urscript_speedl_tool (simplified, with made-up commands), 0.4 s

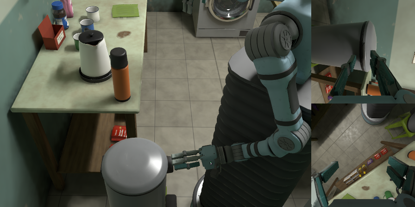R 191 653 1311, 0 100 0, -67 0 -74, 120. L 87 939 639, -97 25 -4, -25 -97 1, 39. Camera 1779, 0 70 71, 100 0 0

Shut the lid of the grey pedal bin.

right: speedl(in_tool([0.000, 0.000, 0.000, 0.00, 0.00, 0.00]), a=5)
right: rq_move(0)
left: speedl(in_tool([-0.003, 0.037, -0.117, 0.00, -0.26, 0.07]), a=5)
left: rq_move(39)
